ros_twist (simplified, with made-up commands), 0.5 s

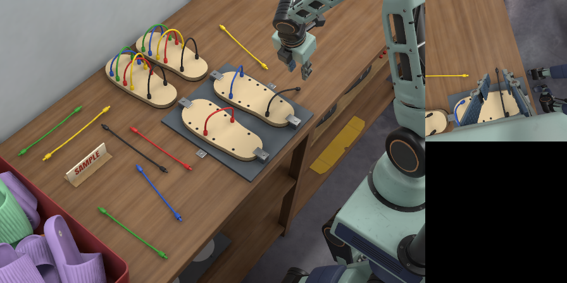R 431 -205 116, 1 -37 -93, -100 2 -2, 36. Base. Camera -46 761 1191, 38 -46 -80, -77 -63 0

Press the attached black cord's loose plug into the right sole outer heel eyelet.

twist: {linear: {x: 0.000, y: -0.016, z: -0.036}, angular: {x: -0.01, y: 0.04, z: 0.11}}
gripper: {position: 0.036}
cmd_vel: {linear: {x: 0.000, y: 0.000}, angular: {z: 0.000}}
